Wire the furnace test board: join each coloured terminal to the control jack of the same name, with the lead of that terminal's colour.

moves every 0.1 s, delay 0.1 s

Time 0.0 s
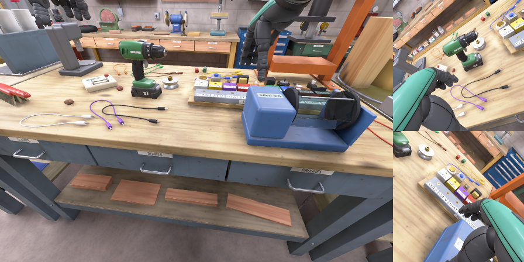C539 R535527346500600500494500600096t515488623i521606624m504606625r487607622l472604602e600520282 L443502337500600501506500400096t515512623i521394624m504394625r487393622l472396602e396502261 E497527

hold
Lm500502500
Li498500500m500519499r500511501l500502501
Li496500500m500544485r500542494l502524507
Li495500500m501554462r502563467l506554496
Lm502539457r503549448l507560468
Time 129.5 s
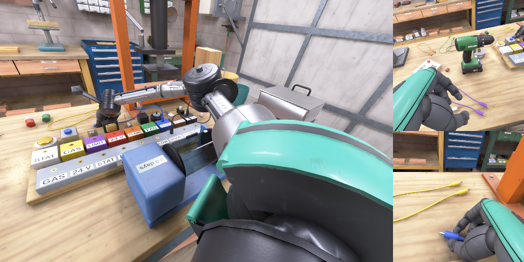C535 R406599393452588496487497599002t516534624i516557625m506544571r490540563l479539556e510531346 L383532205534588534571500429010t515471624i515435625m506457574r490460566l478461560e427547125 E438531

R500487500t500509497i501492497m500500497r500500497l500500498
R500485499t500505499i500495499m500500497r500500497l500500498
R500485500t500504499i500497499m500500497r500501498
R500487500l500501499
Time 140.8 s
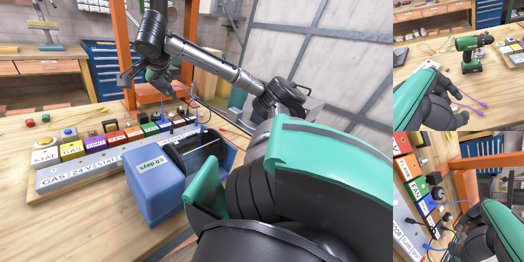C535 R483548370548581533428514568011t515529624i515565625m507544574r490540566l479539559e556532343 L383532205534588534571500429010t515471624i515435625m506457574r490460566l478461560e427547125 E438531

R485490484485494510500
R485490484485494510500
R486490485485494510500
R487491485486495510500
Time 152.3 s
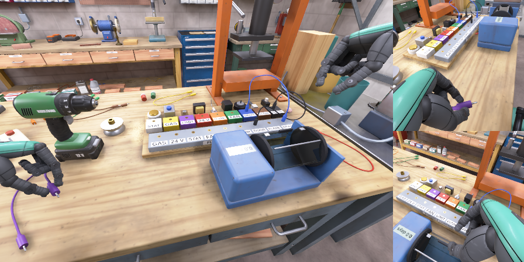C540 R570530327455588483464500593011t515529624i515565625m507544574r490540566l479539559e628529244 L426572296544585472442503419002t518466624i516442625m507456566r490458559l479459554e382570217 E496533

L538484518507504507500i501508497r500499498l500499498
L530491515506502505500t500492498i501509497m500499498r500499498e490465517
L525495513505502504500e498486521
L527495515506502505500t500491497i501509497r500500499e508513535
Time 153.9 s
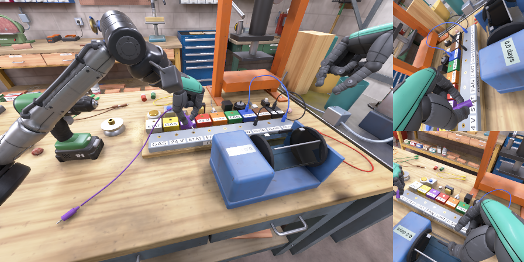C540 R570530327455588483464500593011t515529624i515565625m507544574r490540566l479539559e628529243 L502556337494599516420505441001t519465624i516443625m507455563r490457556l478458551e420552288 E496533

L539494532513506507500
L526494537514506508500
L506495542515507507500
L487496544515507506500
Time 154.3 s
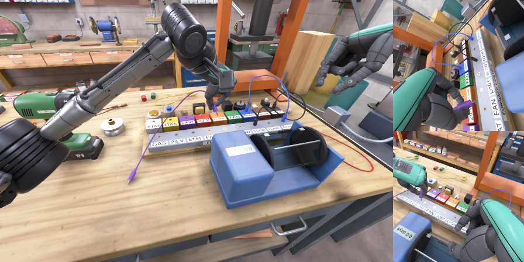C540 R570530327455588483464500593011t515529624i515565625m507544574r490540566l479539559e628529244 L516553352485593535414505449001t519465624i516443625m507455563r490457556l478458551e432546293 E496533

L471497542514506505500
L462499539513505505500e477500494
L461503537513505505500
L466510532513505505500t500491497i501508497l500500499
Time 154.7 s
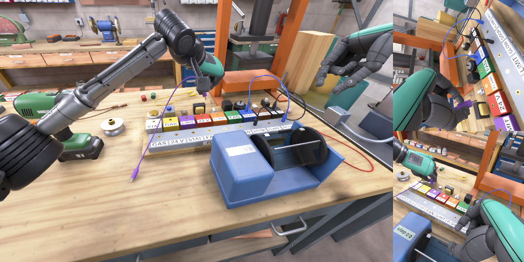C540 R570530327455588483464500593011t515529624i515565625m507544574r490540566l479539559e628529243 L506552368481584552410506457001t519465624i516443625m507455563r490457556l478458551e428545292 E496533

L473524525513505504500t500492498i501507498
L482533517513505504500t500494498i501506498
L492538508510504503500t500495499
L498538502507503502500t499496499i501505499m500501502r500500501l501500502
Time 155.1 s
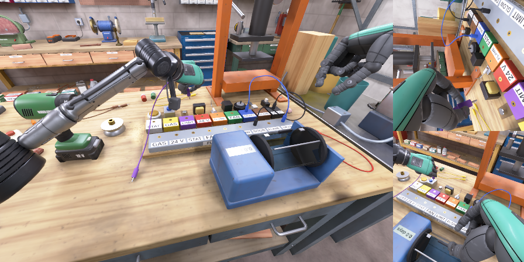C540 R570531327455588483464500593011t515529624i515565625m507544574r490540566l479539559e628529243 L493562380480569570406507466001t519465624i516442625m507455563r490457556l478458551e418554287 E496533

L501533500m500501503r500501502l501501502
L500526500l500501502
L500522500501500500500m500500502r500501502
L500518500
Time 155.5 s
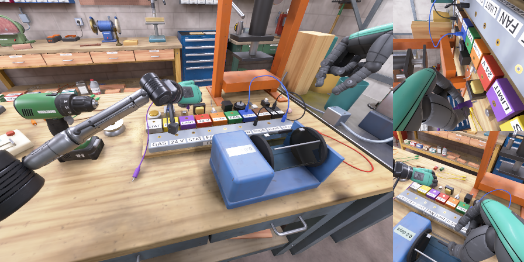C540 R570531327455588483464500593011t515529624i515565625m507544574r490540566l479539559e628529243 L493575381481566573405507469001t519465624i516442626m507456565r490458558l478459553e417560284 E496533

L500509499500500500500
L500502499
hold
hold
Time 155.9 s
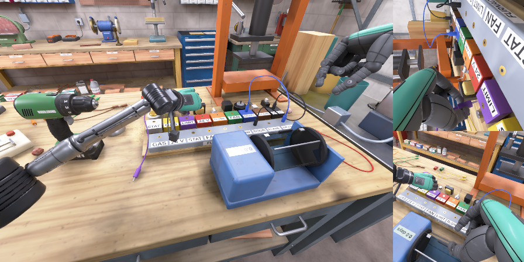C540 R570531327455588483464500593011t515529624i515565625m507544574r490540566l479539559e628529243 L493579380481565573405507469001t519465624i516442626m507456566r490459559l478459553e417562284 E496533

L500500500502500501500
L499500500505499503500
L499500500506499504500
L499500500506500503500
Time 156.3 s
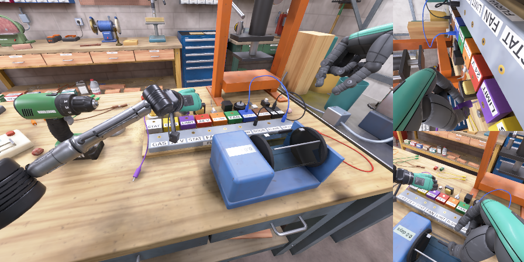C540 R570531327455588483464500593011t515529624i515565625m507544574r490540566l479539559e628529243 L493579381479561576405506468001t519465624i516442626m507456566r490459559l478459553e417562283 E496533

L499501500505500503500
L498502500505500504500
L499501500505500504500
L499502501505499503500
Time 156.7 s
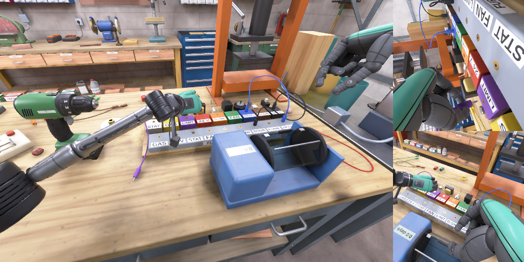C540 R570531327455588483464500593011t515529624i515565625m507544574r490540566l479539559e628529243 L492579381476554581405503469001t519465624i516442626m507456566r490459559l478459553e416564283 E496533

L499503501
L499504500502500501500
hold
hold
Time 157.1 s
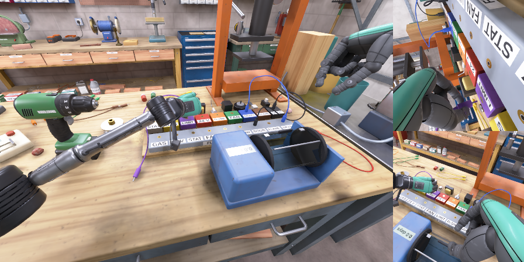C540 R570531327455588483464500593011t515529624i515565625m507544574r490540566l479539559e628529243 L492581381474550583405502468001t519465624i516442626m507456566r490459559l478459553e416565282 E496533

hold
L500498499498500501500
L501497499495500502500e500489506
L501497499494500502500
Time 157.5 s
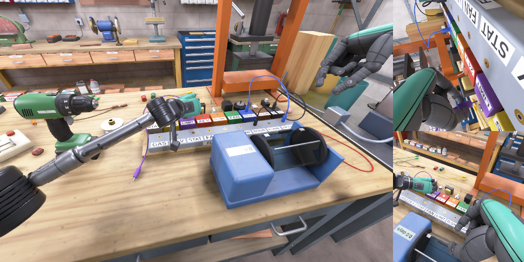C540 R570530327455588483464500593011t515529624i515565625m507544574r490540566l479539559e628529244 L492580381473551582405501468001t519465624i516442626m507456566r490459559l478459553e417563283 E496533

L501498499494500502500
L501500499496500502500
L500503499498500501500
hold
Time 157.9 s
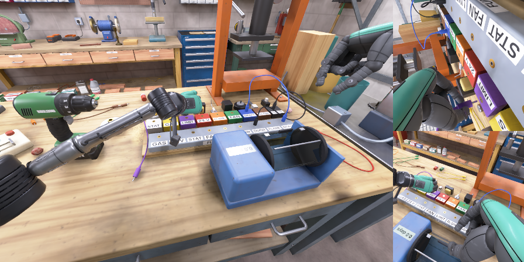C540 R570530327455588483464500593011t515529624i515565625m507544574r490540566l479539559e628529243 L492580380472556578405496468001t519465624i516442626m507456566r490459559l478459553e417561284 E496533

hold
hold
L500501500
L500502500
L500503500
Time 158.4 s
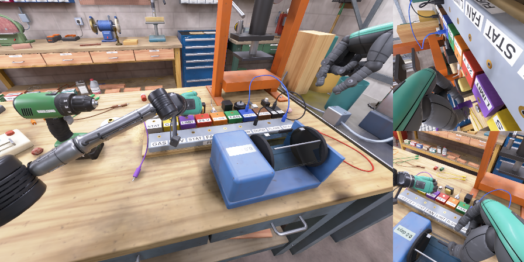C540 R570530327455588483464500593011t515529624i515565625m507544574r490540566l479539559e628529243 L492581381472556578405496468001t519465624i516442626m507456566r490459559l478459553e417561284 E496533

L500504500
hold
hold
hold
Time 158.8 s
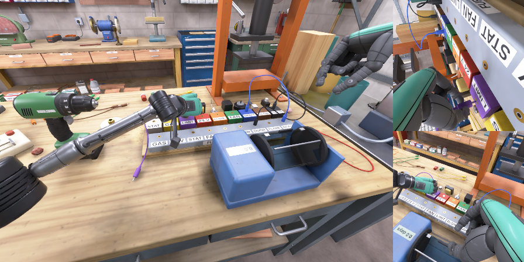C540 R570530327455588483464500593011t515529624i515565625m507544574r490540566l479539559e628529244 L492582381472556578405496468001t518465624i516442626m507456566r490459559l478459553e418561284 E496533

hold
hold
L500501500
hold
hold
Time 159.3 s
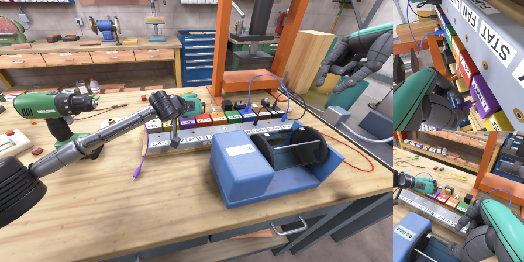C540 R570530327455588483464500593011t515529624i515565625m507544574r490540566l479539559e628529244 L492582381472556578405496468001t518465624i516442626m507456566r490459559l478459553e418562284 E496533

hold
Lt500492498i501509497l501500501
L500501501t500488496i502512495m500500499r500499499l501500500
L500503501i502512495m500500498r500499498l500499499
L499505501t501487496i502512495m500500497l500499498
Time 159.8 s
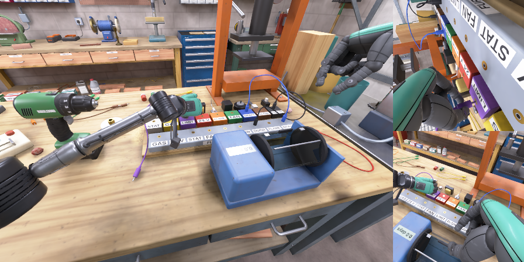C540 R570530327455588483464500593011t515529624i515565625m507544574r490540566l479539559e628529244 L492582381472556578405496468000t518465624i516443625m507456566r490458559l479459553e418562284 E496533

L498507501t501486496i502514495m500499498r499499498
L498507500t502483494i503516493
L498508500t502480493i503519492m500500499
L497509501t503478491i504522490r500500499
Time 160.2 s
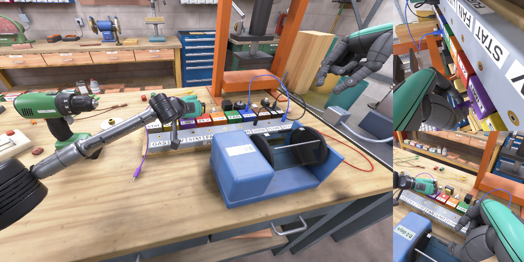C540 R570530327455588483464500593011t515529624i515565625m507544574r490540566l479539559e628529244 L492584381472556578405496469000t517464624i516443625m507455563r490457557l478459551e418563284 E496533

L497511501t504476490i505524489
L497512501t504473488i505526487
L497511502
L497508502t504474489
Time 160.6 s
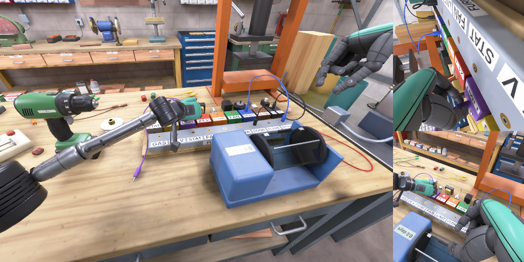C540 R570530327455588483464500593011t515529624i515565625m507544574r490540566l479539559e628529244 L492586381472555578405497469000t517463624i516443625m507455563r490457556l478459551e417564284 E496533

L498505503t505475489i505527487
L499502503
L500499503
L500498502
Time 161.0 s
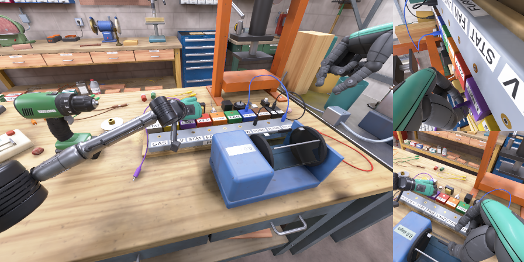C540 R570530327455588483464500593011t515529624i515565625m507544574r490540566l479539559e628529244 L492585381472556578405496469000t518464624i517444625m507455563r490457556l478459551e418563284 E496533

L500498502
hold
hold
R489504501500498500500 L499500502t501486495i502513495
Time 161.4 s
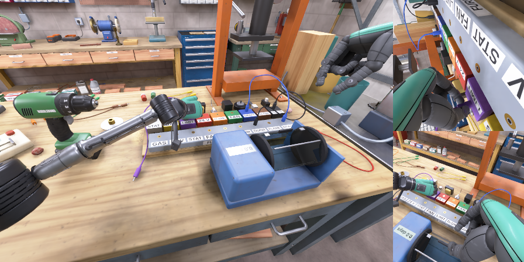C540 R570530327455588483464500593011t515529624i515565625m507544574r490540566l479539559e628529244 L493585381472556578405496468000t519464624i517445625m507455563r490457556l478459551e418563284 E496533

R477509502500495500500 L499501502t499500500i499500500
R464513504500492500500 Lt500501500i500499500
R456516505500489500500 L499499501t500501500i500499500
R451518505500488501500 L500491497t501501500i500498500
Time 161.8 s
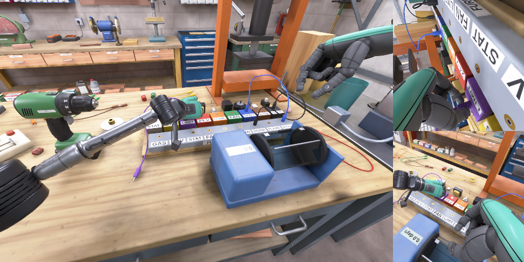C540 R556535328458588478454500589011t515529624i515565625m507544574r490540566l479539559e626527250 L492585381472556578405496469003t519467625i517442625m507455563r490457556l478459551e418563284 E496533

R450519504500489501500 L502481492t501502500i500498500
R450518503500489500500e488490526 L502473487499499500500t498505500i499494500m500501504r500501502l500501502
R450518503500489500500 L499470484496498499500t497504500r500502506l501502505
R450518504500489501500 L490471483492494497500t497502500i499496500m500502505r500501505l500501504
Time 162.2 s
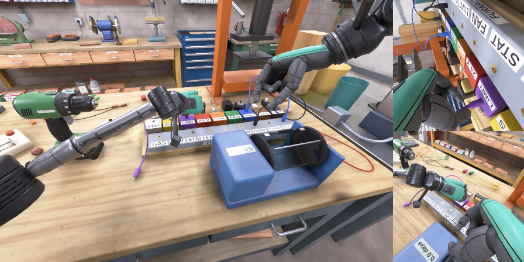C540 R535543329462588470439501579011t515529624i515565625m507544574r490540566l479539559e621523262 L493575376471558576406496467009t518471625i516437625m507456566r490459559l478460554e416559285 E496533

R450519504500489501500 L481474482488491495500t498501500m499500506
R450518504500489501500 L476477482487489494500r500500502l500500502
R449518504500489501500e472497535 L475479481486489493500t499500500m500499504r500500502
R449518504500489501500e468496534 L473481481486489493500r500500502
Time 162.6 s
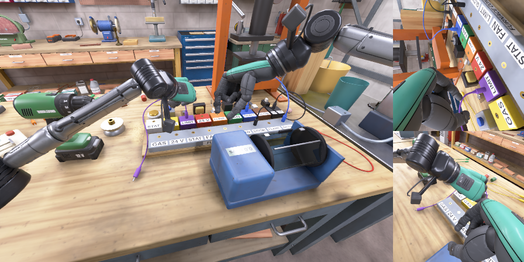C540 R513552330467587463426501567011t515529624i515565625m507544574r490540566l479539559e610522277 L483565367467574559411497454010t516471625i516435625m506457572r490459563l478460557e412555284 E496533

R450518504500489500500 L473482481486488493500m500500502r500500502l501500502
R450519504500489500500 L472483481487488492500
R451520504500488501500 L472484481487489491500
R451521504501488501500e458509526 L472484480487489490500m500500501r500501501l500501501
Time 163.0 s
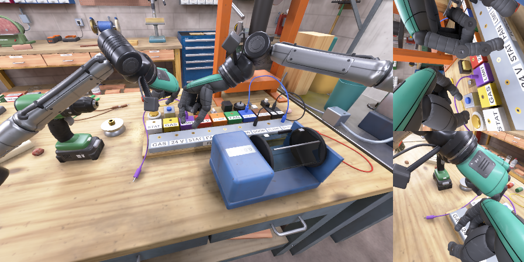C540 R492560332474587457415501553011t515529624i515565625m507544574r490540566l479539559e594525292 L472559358469587538420498441010t515471625i516435625m506457574r490459565l479460559e406552281 E496533

R452524503501489500500e454510524 L472484480487488490500
R454527503500489500500e453515520 L471484480488488490500r500501501
R457529503500489501500e453519516 L471483480489489489500
R461533503500489501500e452521512 L471484480489489489500
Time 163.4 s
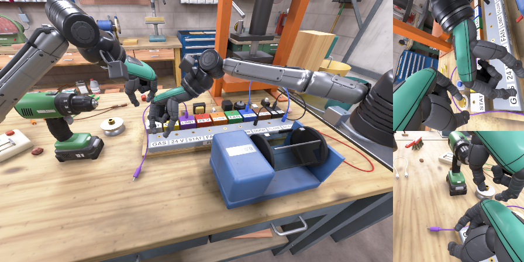C540 R474570333481586454408501539011t515529624i515565625m507544574r490540566l479539559e578528299 L461553350478595520429498430010t515471625i516435625m506457574r490460566l478461560e401550278 E496533

R466535502500490500500 L471485480489489489500
R475528502501492500500 L471485480490489488500e482496483
R483519501501495500500 L471485479491489487500e481496480
R492509501 L472484479491489487500e481497479
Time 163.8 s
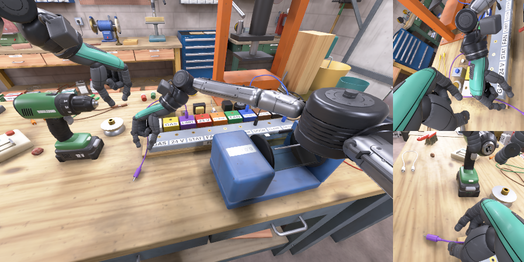C540 R461583334487586451403500526011t515529624i515565625m507544574r490540566l479539559e559537302 L449546340494600503441499419010t515471625i516435625m506457574r490460566l478461560e394549271 E496533

R498503500 L472485478491489487500
R500500500500500500500 L471485479492490487500
L471485479493490487500
L470486479493489486500
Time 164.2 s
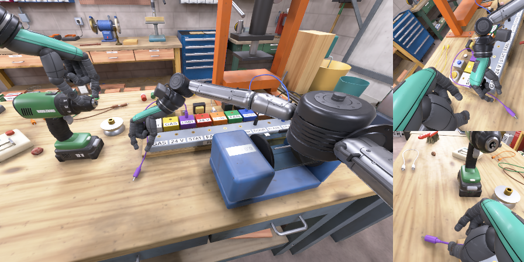C540 R460584334488586451403500525011t515529624i515565625m507544574r490540566l479539559e555538302 L436539330517598491457500410010t515471625i516435625m506457574r490460566l478461560e384547258 E496533

L471486478494489486500
L472486479495490486500
L474487480495491487500
L479490484496493489500
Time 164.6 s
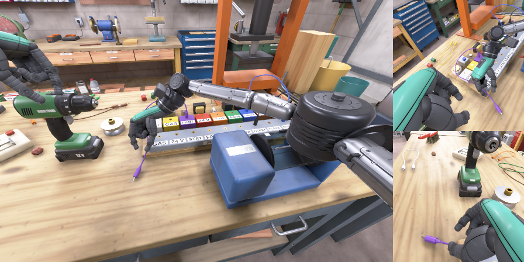C540 R460584334488586451403500525011t515529624i515565625m507544574r490540566l479539559e556538302 L425533322537592489470500405010t515471625i516435625m506457574r490460566l478461560e378546247 E496533

L486493489498495492500
L493496494499497496500
hold
L500500500
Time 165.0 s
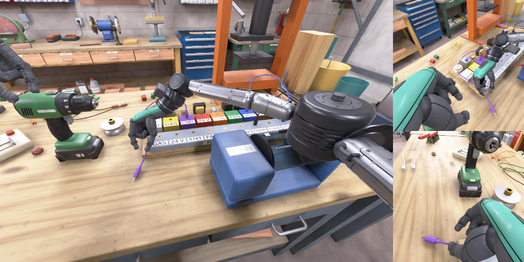C540 R460584334488586451403500525011t515529624i515565625m507544574r490540566l479539559e556538302 L420530317547588489476501403010t515471625i516435625m506457574r490460566l478461560e375543237 E496533

hold
R500501498
R499506491500500501500
R497512483500499502500
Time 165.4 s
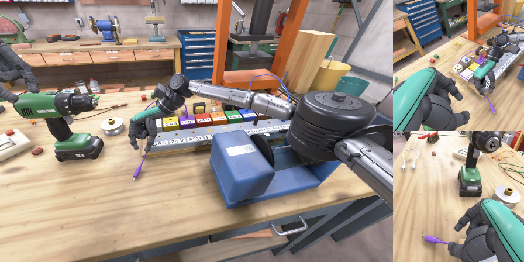C540 R460585332487586451403500525011t515529624i515565625m507544574r490540566l479539559e557539302 L420531317547588489476500403010t515471625i516435625m506457574r490460566l478461560e375543237 E496533

R496518476500499503500
R495521474
R496520481499500502500e506508499
R498517490
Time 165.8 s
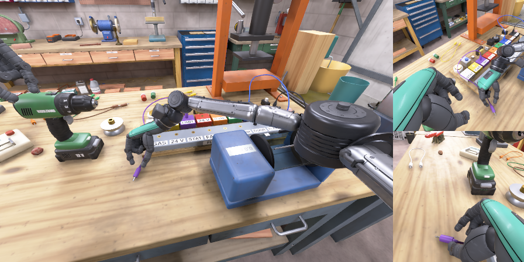C540 R457594323485586450403497524011t515529624i515565625m507544574r490540566l479539559e561543302 L420530317547588489476500403010t515471625i516435625m506457574r490460566l478461560e375543237 E496533

R499513496
R500509499
R500504500
R500503500
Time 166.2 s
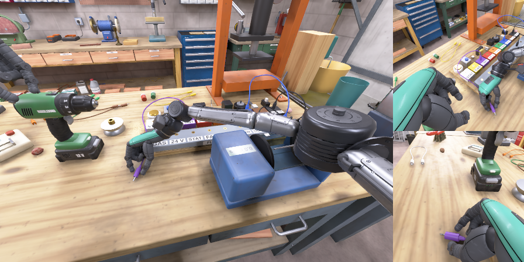C540 R457597322484585450403496524010t516529624i515565625m507544574r490540566l479539559e561545302 L420531317547588489476500403010t515471625i516435625m506457574r490460566l478461560e375543237 E496533

hold
hold
Rt499504500i500496500
hold
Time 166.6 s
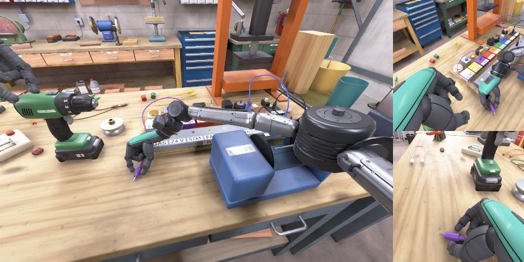C540 R457597322484586451403496524010t516529624i515564625m507544574r490540566l479539559e561545302 L420531317547588489476500403010t515471625i516435625m506457574r490460566l478461560e375543237 E496533

Rt499505500i500496500
Rt498505500i500496500
Rt498505500i500496500
Rt498506499i500495500
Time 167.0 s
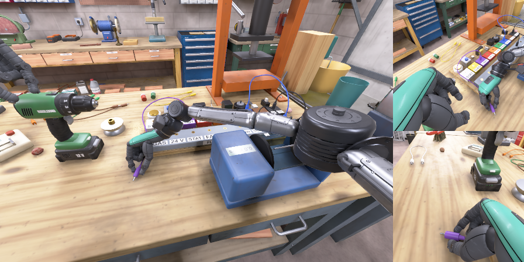C540 R457597322485586451403496524004t517533625i516559626m507544574r490540566l479539559e561545302 L420531317547588489476500403010t515471625i516435625m506457574r490460566l478461560e375543237 E496533

Rt498503499i500498500
Rt499509498i501493498m500500499r500500499
Rt499513496i502489496m500500497r500500497l500500497
Rt499515495i502487495
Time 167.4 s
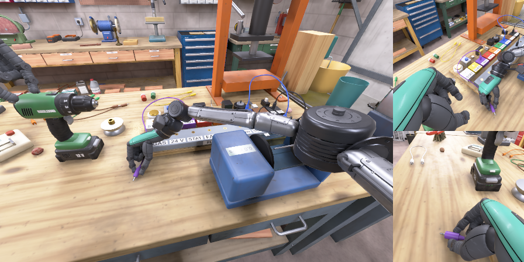C540 R457597322484586451403496524002t517534625i516558626m507544573r490540565l479539558e561545302 L420531317547588489476500403010t515471625i516435625m506457574r490460566l478461560e375543237 E496533

R500500499i502488496m500500497r500500497
R500495500m500500497r500500497l500500498
R500489500500500500500m500500497r500500497l501501498
R500486500t500510497i501491497m500500497r500500497l501501498
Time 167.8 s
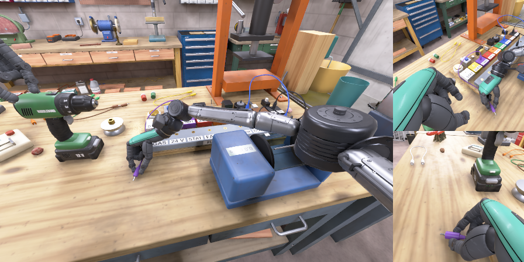C540 R457595322485585450403497524001t515535624i516558626m507544569r490540561l479540555e561544302 L420531317547588489476500403010t515471625i516435625m506457574r490460566l478461560e375543237 E496533

R500486500t500507498i501494498m500500497r500501497l500501498
R500487500r500501498
R500490500r500502499
hold
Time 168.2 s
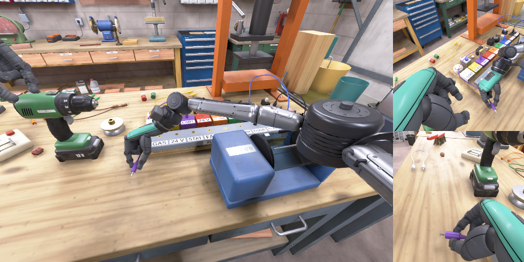C540 R457590322485586451403497524002t515535624i516559626m507544566r490541558l479541553e562542302 L420531317547588489476500403010t515471625i516435625m506457574r490460566l478461560e375543237 E496533

hold
hold
R503491500503502499500
R506481502507504499500e513477500
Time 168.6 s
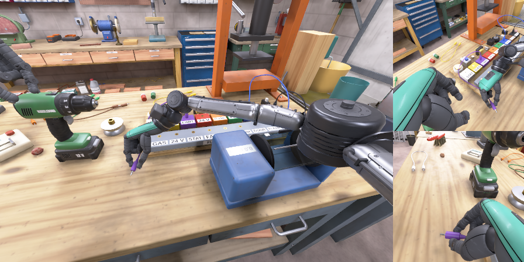C540 R458589322485586452403497525002t515535624i516559626m507544566r490542558l479541553e563540302 L420531317547588489476500403010t515471625i516435625m506457574r490460566l478461560e375543237 E496533

R509471504511506498500
R512466505514508496500
R515466506515509495500i501492498m500500501r499500501l500500501
R518470507515510495500t500508498i501491498
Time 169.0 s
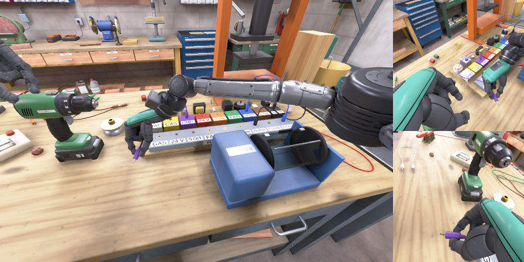C540 R462577325484594468406496534002t515535624i516559626m507544566r490542558l479541553e569529301 L420531317547588489476500403010t515471625i516435625m506457574r490460566l478461560e375543237 E496533

R521475509515510494500t501510498i502490497m500500499r500500499l500500499
R523479511515509494500t501511497i502489496m500501498r500501498e515462485
R525484513514509493500t501512496i502488496m500500497r500501498l500501498e512465484
R527489515514510493500t502514495i502487495m500501498r500501498e511470484
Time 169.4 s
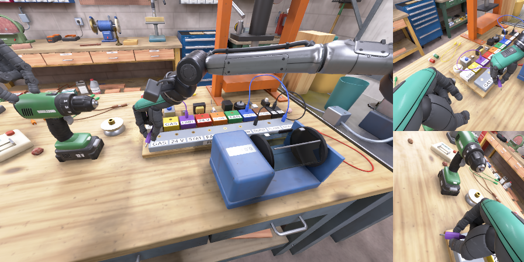C540 R473567331491599495412494548002t515535625i516558626m507545565r490543557l478541552e578508294 L420531317547588489476500403010t515471625i516435625m506457574r490460566l478461560e375543237 E496533

R530494517514510492500l500501499e509475485
R532496518514509492500m500500499e509478485
R533499518513509491500
R533500519513510491500t501511497i501489497
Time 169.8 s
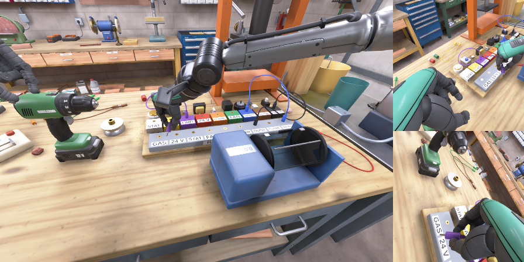C540 R487565340503599516419493559001t515535624i516558626m507545563r490543556l478542551e582499288 L420531317547588489476500403010t515471625i516435625m506457574r490460566l478461560e375543237 E496533

R533500519513510490500t501510497i501490497
R533501519513510490500t501509497i501491497
R533501519512510490500t502510497i502490497e500490493
R532501519512510489500t502512496i502489496e498492495
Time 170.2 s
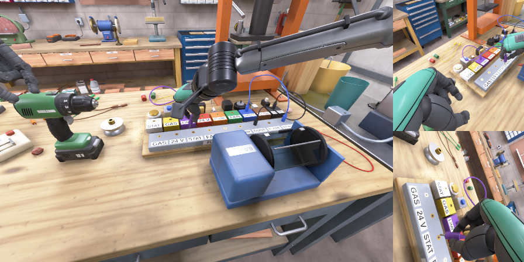C540 R502565349520592532428492569002t515535625i516559626m507545563r490543556l478542551e584495284 L420531317547588489476500403010t515471625i516435625m506457574r490460566l478461560e375543237 E496533

R532501519512510488500t501513496i502488496e501502501
R532502520511510488500t501511497i502489496e504509505
R532501520510510489500t501512496i502488496e505512506
R531503518510510489500t502513496i502487496e501510506
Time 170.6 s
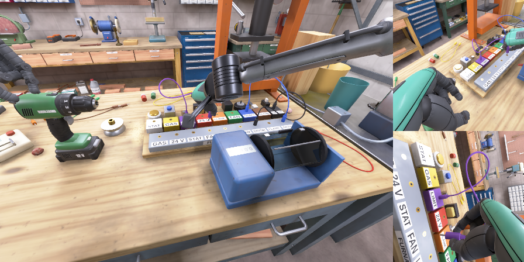C540 R517566358541581542437491577002t515535625i516558626m507545563r490543556l478542551e585498285 L420531318547588489476500403010t515471625i516435625m506457574r490460566l478461560e375543237 E496533

R527507515509509489500t501512497i501489497e500511507
R522511512507507491500t501513496i501488496e500515509
R514518507504505494500i502487495e501516509
R506522502t501510497i502490497
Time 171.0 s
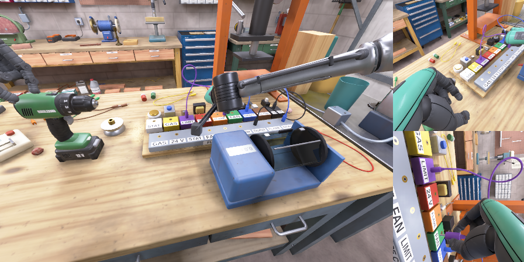C540 R526569363554571545444490583001t515535625i516558626m507545563r490543556l478542551e586502288 L420531317547588489476500403010t515471625i516435625m506457574r490460566l478461560e375543237 E496533

R501523500t501507498i501493498m500500501r500500501l501499500e500516508
R499519500m500500502r500499502l501499501e502520508
R500512500m500500503l501499502
Rr500499502
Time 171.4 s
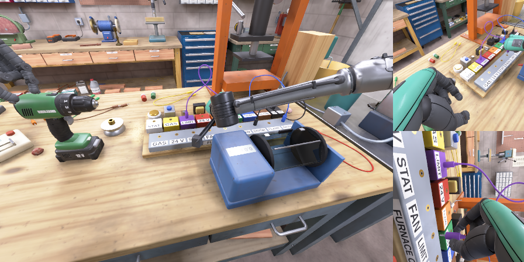C540 R527578363556570545445490583002t514535625i516559626m507545565r490542558l479541552e586510291 L420531317547588489476500403010t515471625i516435625m506457574r490460566l478461560e375543237 E496533

hold
hold
hold
hold
